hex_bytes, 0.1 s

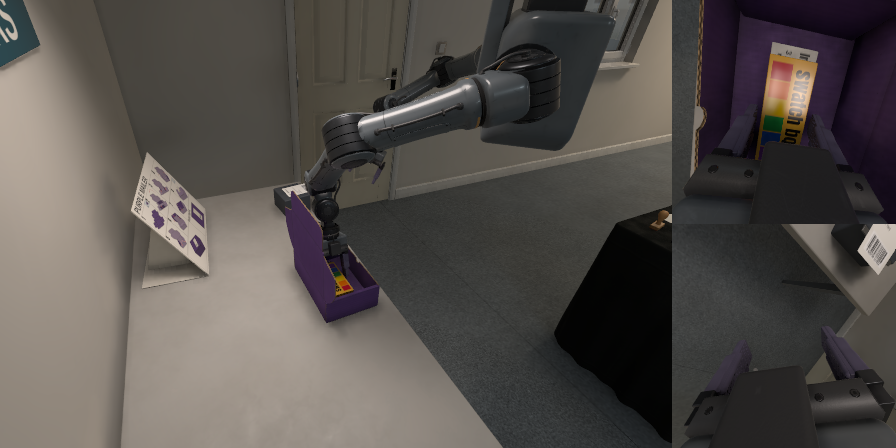R 117 618 1310, -32 94 12, -88 -34 32, 94. L 5 720 819, 13 95 -28, -91 0 -42, 68. Base. Camera 760, 1 55 84, 100 -2 0

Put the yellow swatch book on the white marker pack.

80080080080080080000D8008008008008008003B7800800800
